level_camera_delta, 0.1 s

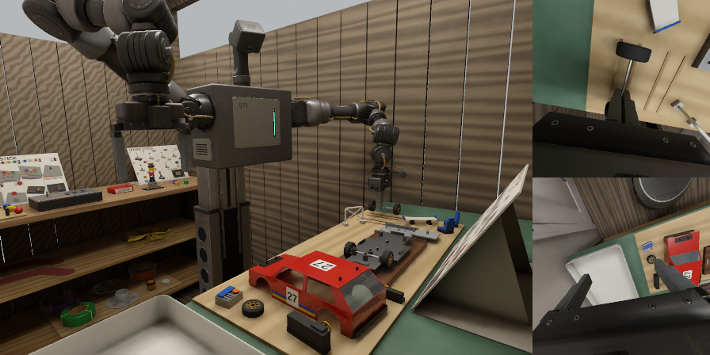R -210 68 577, 0 100 0, 74 0 68, 110. L 449 321 1217, 0 100 0, -66 0 -75, 3. Base. Camera 1215, 0 16 99, 100 3 0

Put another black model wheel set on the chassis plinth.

R500500500 L494474480500500500497 B500500500
